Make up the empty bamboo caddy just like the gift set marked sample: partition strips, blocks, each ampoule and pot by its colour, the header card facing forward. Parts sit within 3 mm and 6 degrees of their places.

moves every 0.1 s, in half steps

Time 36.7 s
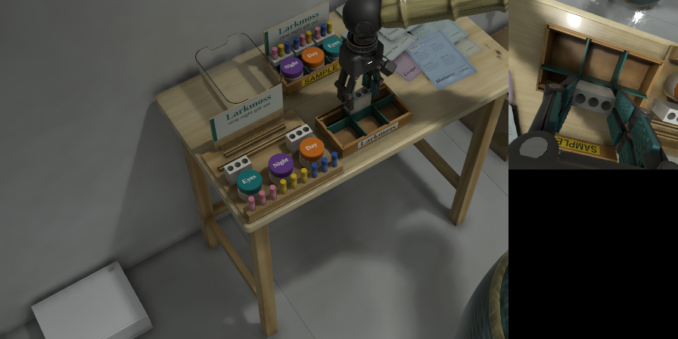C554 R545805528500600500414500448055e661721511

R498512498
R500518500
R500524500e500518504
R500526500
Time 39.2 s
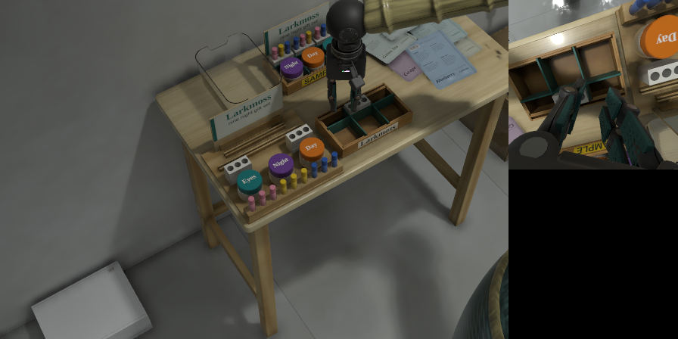C554 R536804523500600500400500507031e652716509

R477496486500538500500e476494496
R477496486500538500500e473490495
R478496484500538500500e475488494
R478494484500538500500e473486493
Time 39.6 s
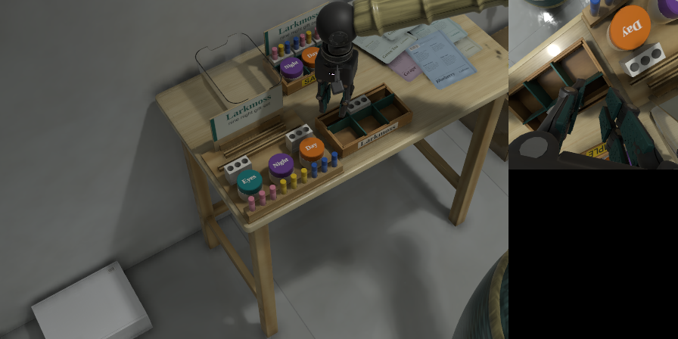C554 R531803519500600500407500536031e646714508

R477496486500538500500e475488492
R477496486500538500500e475488492
R477496486500536500500e475488492
R477496486500536500500e475488492
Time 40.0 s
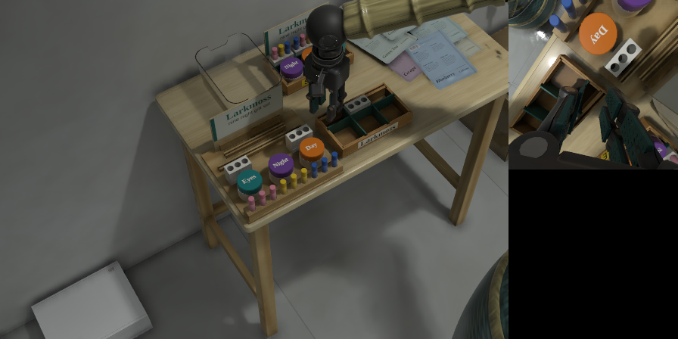C554 R526802517500600500421500561031e641711506

R476500484500538500500e475488490
R479502486502538500500e475488490
R483506488502534500500
R485512491500528500500
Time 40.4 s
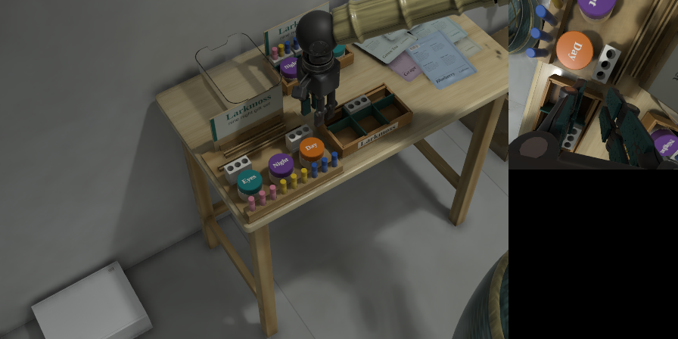C554 R522803514500600501440499580031e635709504

R491512495498520500500
R496506498500510500500
hold
R500500498
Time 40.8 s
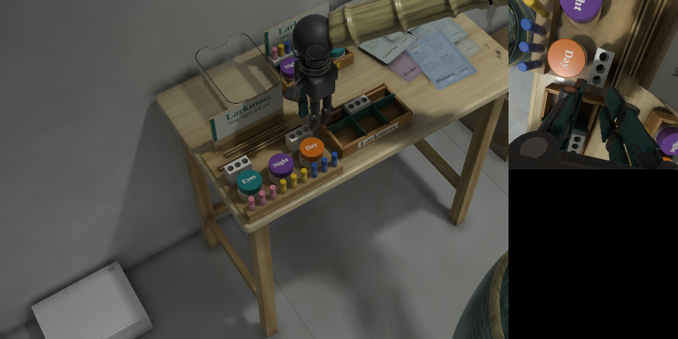C554 R520805513500600501448500586031e633708504

hold
hold
R502514500
R502530500
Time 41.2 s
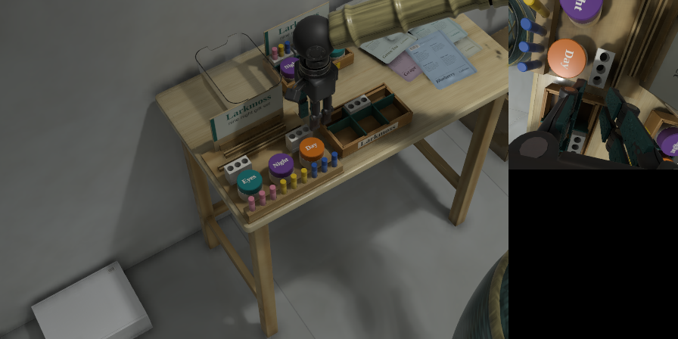C554 R521806513500600501448499585031e633709504

R500534500e499522508
R500526500
R500514500
hold
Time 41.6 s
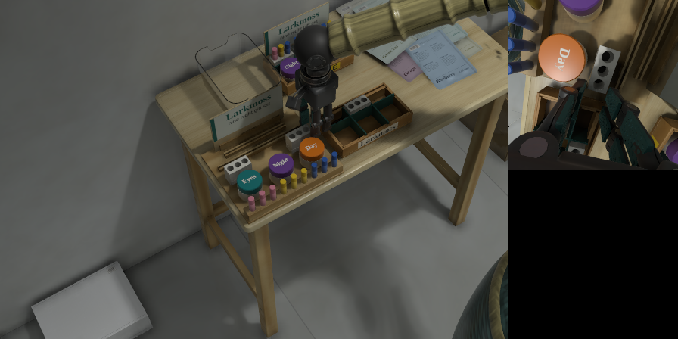C554 R521812513500600500448500585031e633712505

hold
R500500500500500500488
hold
hold
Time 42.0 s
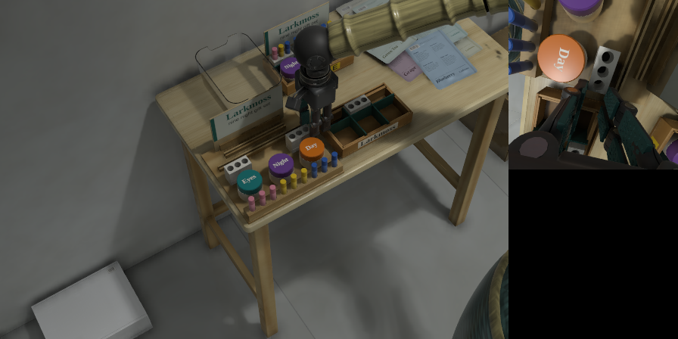C554 R521812513500600500448500585026e633712505

hold
R500498500
R500486500
R502472500500500500490
R508458503
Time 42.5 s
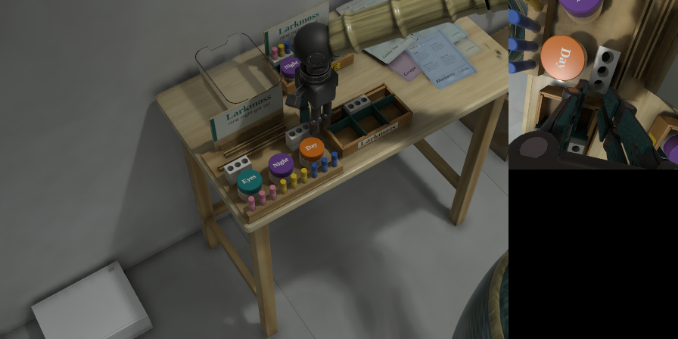C554 R521809513500600501448500585025e633710504

R517452510
R539452524e548482501
R562460538e569490507
R579474548e581494508
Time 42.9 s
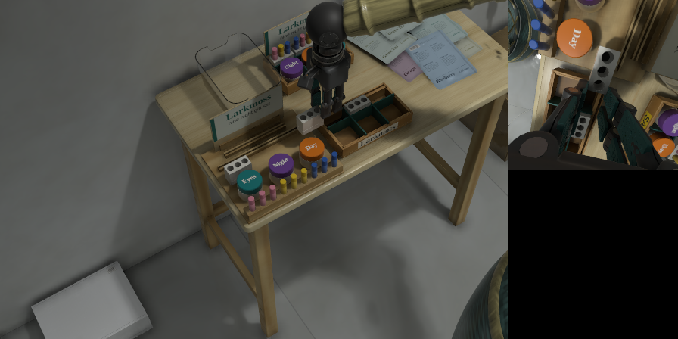C554 R529799518500600501448499585025e643706505

R586484552e583496506
R588490554e581500504
R588492554e581500502
R588492554e578504500
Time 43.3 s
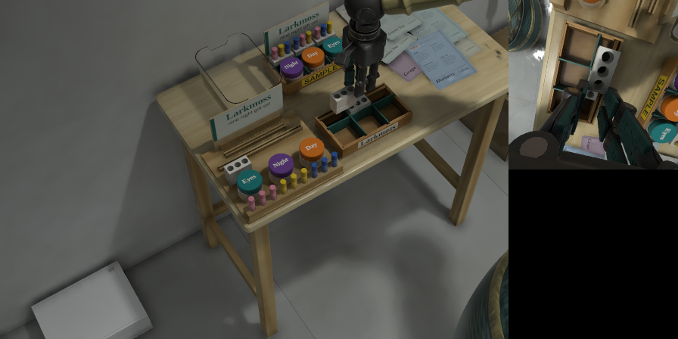C554 R548797530500600500448499585025e661706506

R586494552e574506499
R577504547
R562512538
R539516524500500500500
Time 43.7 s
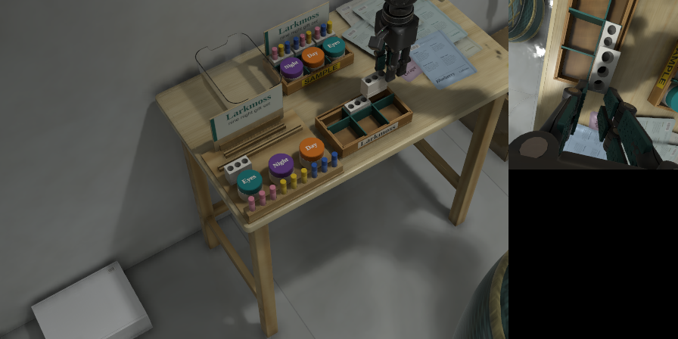C554 R564797539500600500448500585025e676708505

R517518510
R504514504
R500508500
hold
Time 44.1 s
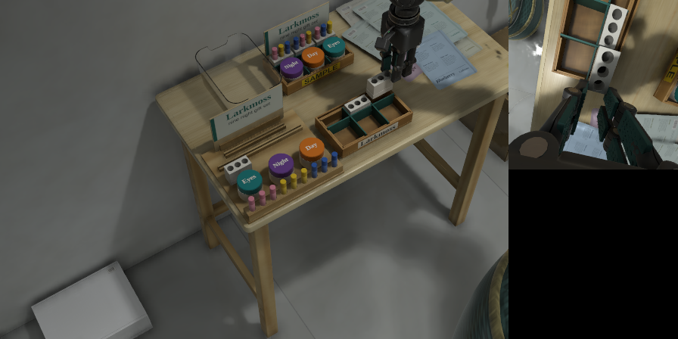C554 R568801542500600500448500585025e677709505

hold
hold
R500508498498502500500
R500516498e500512504
R500516500500502500500e498512504
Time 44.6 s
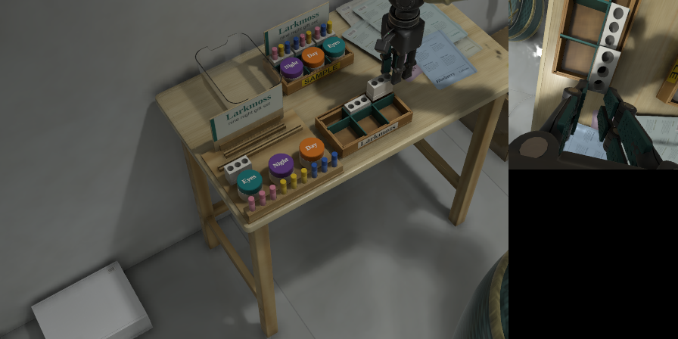C554 R568802541499600499449500586025e677710506

R500512500e498506502
R498508498e496506502
R498510498
R500510500
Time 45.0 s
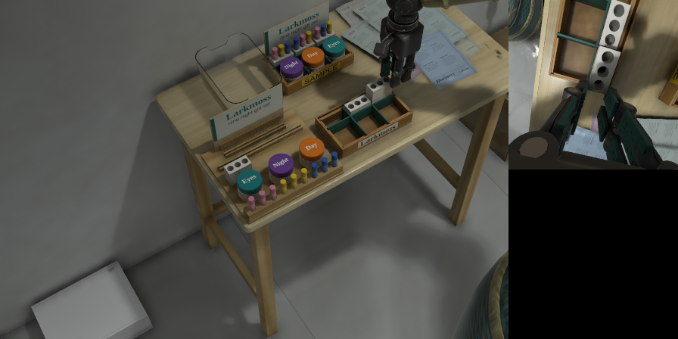C554 R567804541500600500449500586025e677711506

R500512500
R500518500
R500524500
R500524500
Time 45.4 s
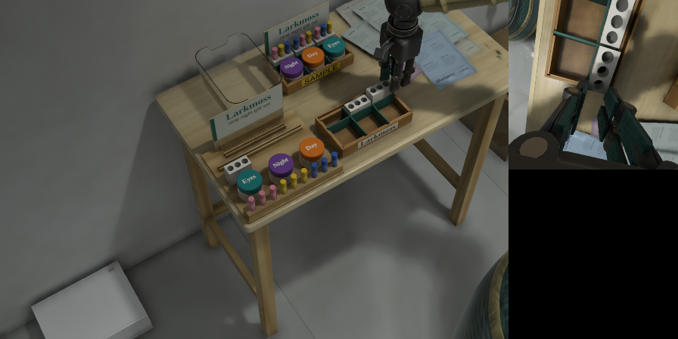C554 R568809541500600500449500586025e676713507

R500520498
R500512498
hold
hold
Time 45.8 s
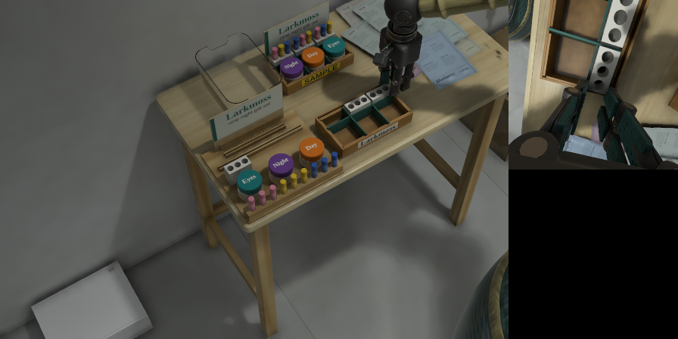C554 R568812541500600500449500586025e675714507

hold
R500500500500500500510
R500500500500500500508
hold
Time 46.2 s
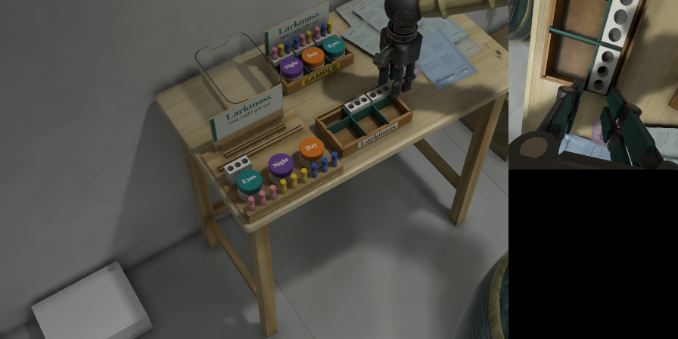C554 R568812541500600500449500586033e675714507

hold
R498490498e502504502
R498474498
R487468491
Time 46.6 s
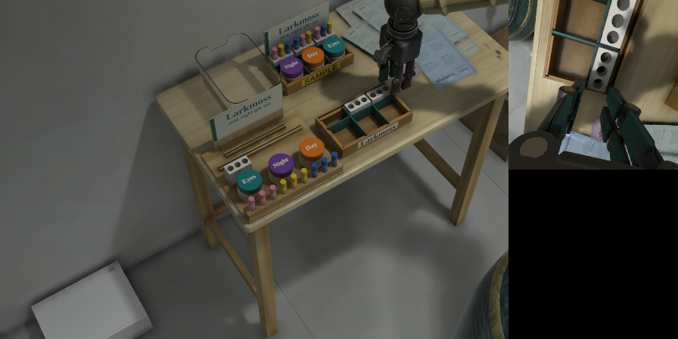C554 R567809541499600500449500586033e676714507

R466470479
R440478466500500498497e452488501
R421486452
R410494445
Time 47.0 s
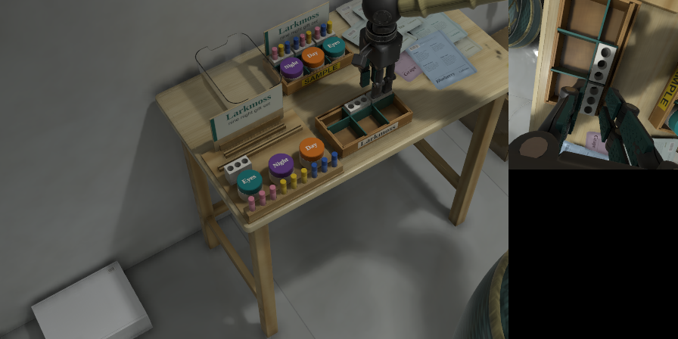C554 R556805534500600500449501586030e666710507

R406496441e417492498
R404496441e417496496
R406496443e413496493
R406496441e415498490
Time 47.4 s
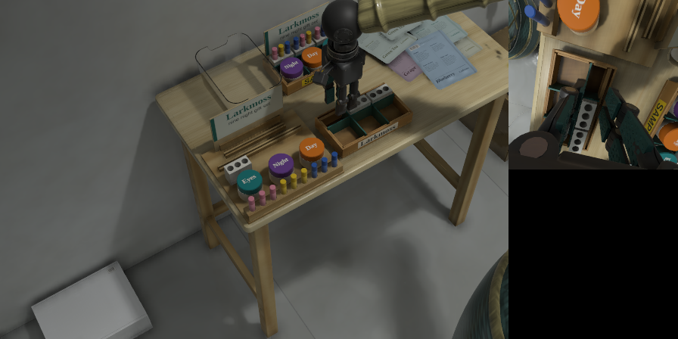C554 R535804522501600500449501586030e647708506

R403498439e414502488
R404498441502498502500e412502485
R408498443e414500481
R406496441e413502477
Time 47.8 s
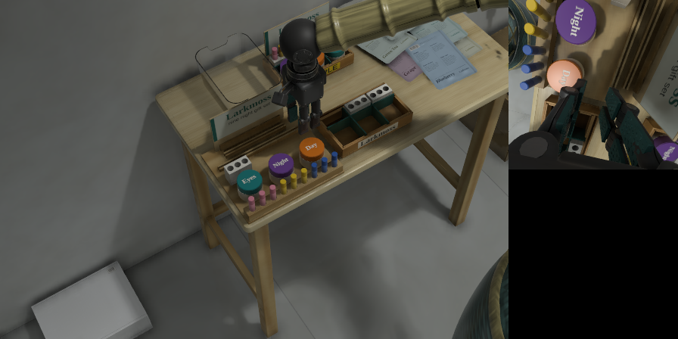C554 R512803508500600500449500586030e628709502

R404496441e411504473
R404496441e411508471
R406496441e412512469
R406496441e412512463
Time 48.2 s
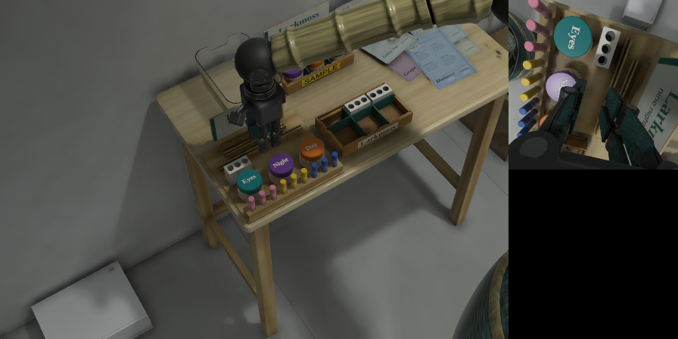C554 R491802495500600500449500586030e608710496

R406498441e413512458
R410498445e417514458
R421502452e426518461
R440508462e445518469
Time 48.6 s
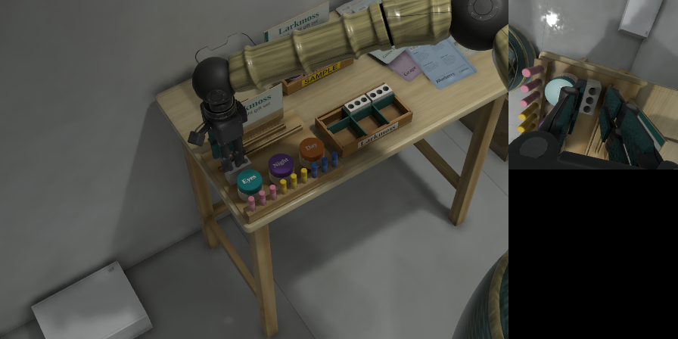C554 R474802485500600500449500586030e589714487

R463516476
R483514490
R496508498
hold
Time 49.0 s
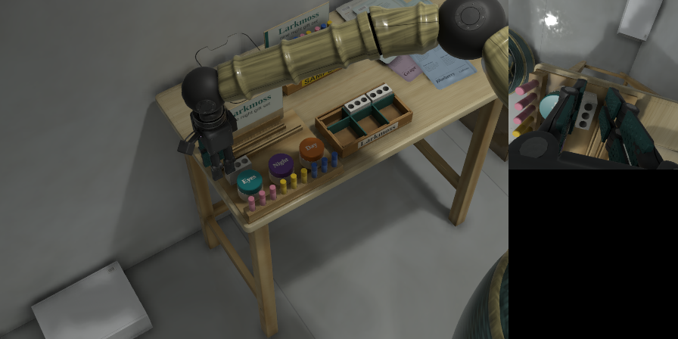C554 R468805481500600500449500586030e584716484

hold
hold
R500514500
R500530498
R500534498
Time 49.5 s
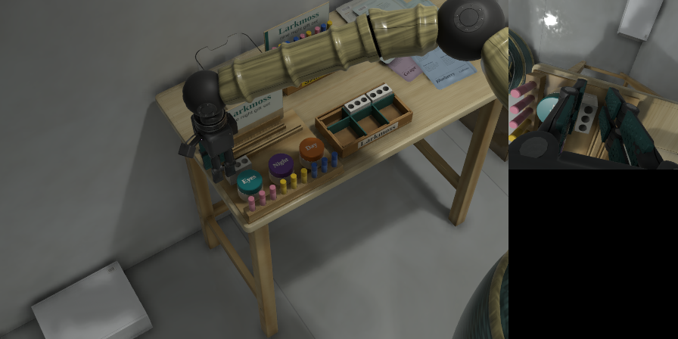C554 R469807481500600501449499586030e584718484

R500526500
R502514500
hold
hold
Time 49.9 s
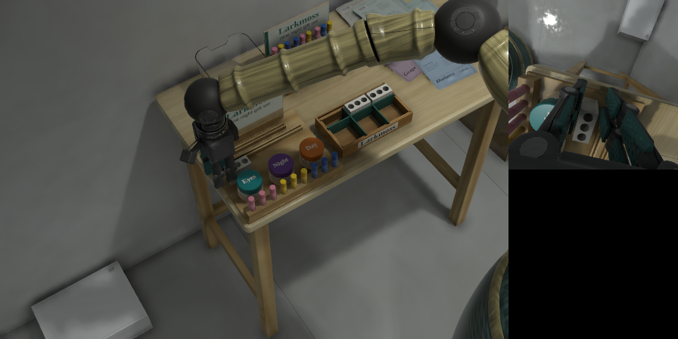C554 R469812481500600501449499586030e583719484

R500498500500500500489
hold
hold
hold
R500498498
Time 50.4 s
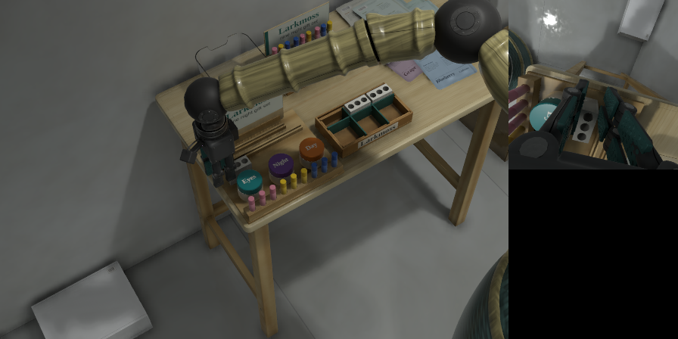C554 R469812481500600501449499586025e583719484

R500486498500500500490e504500504
R500472500
R504456504
R511448507
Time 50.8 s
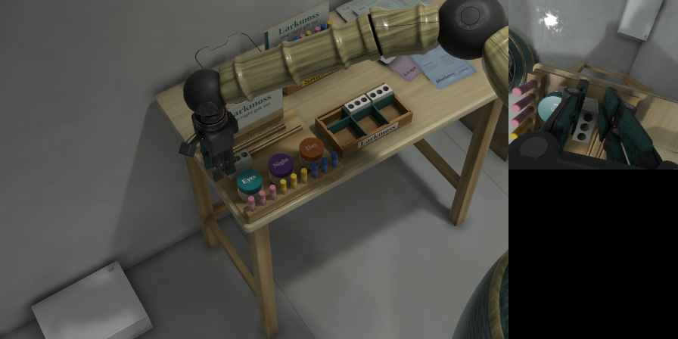C554 R469806482500600500449499586025e585717485

R530446517
R551452531e555470525
R571466545e572478537
R584484552e580482540
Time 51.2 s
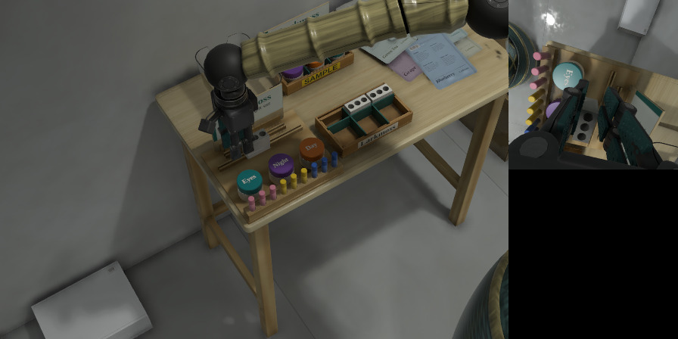C554 R481796489499600501449499586025e596710489

R588496554e582484538
R588500555e582488536
R588502555e584492534
R590502555e583494530
